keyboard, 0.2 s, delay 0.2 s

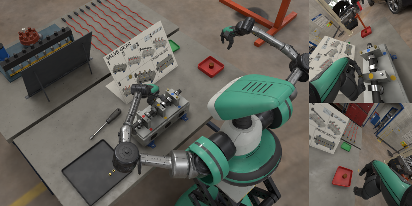R 362 1155 1270, 0 100 0, -43 0 90, 23, tips 15 21 125, 15 73 125, 6 44 74, -10 40 66, -21 39 59. L -29 1250 964, -1 100 -1, -41 -1 -91, 0, tips 17 -35 106, 20 -55 108, 6 -45 63, -10 -43 56, -22 -42 51. Base. Camera 1404, -1 80 61, 100 2 0

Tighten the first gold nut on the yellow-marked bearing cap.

R> x1 L> d1 e24
